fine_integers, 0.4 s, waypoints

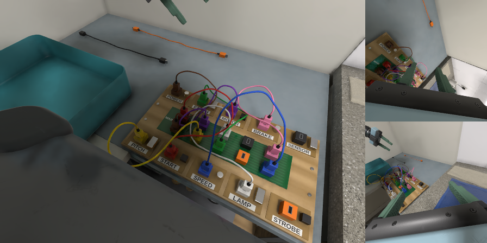R 413 -354 1100, 59 70 -40, 77 -64 1, 110. L 538 198 1119, 47 -40 -79, 55 -56 61, 48. Base. Head 28 55. Camera 189 33 1264, 51 27 -82, 47 -88 0
41275,-35378,110027,-20827,-9837,-13670,11000,53781,19836,111855,23279,9778,3908,4771,0,0,0,4890,9608

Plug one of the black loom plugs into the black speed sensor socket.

41328,-35322,110046,-20833,-9838,-13664,11000,57504,26425,106763,20793,12546,640,4771,-4,2,1,4889,9604
